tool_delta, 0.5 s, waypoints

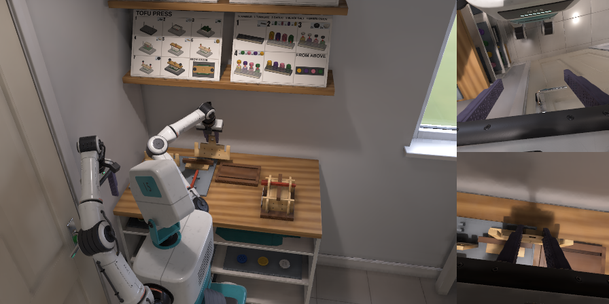R -98 1082 1647, 5 90 43, 98 2 -17, 40. L -450 927 991, 0 100 0, -24 0 -97, 128. Base. Camera 1242, -1 58 82, 100 1 0

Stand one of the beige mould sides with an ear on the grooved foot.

R498634506500492500490 L500500500500500500500 B500500500
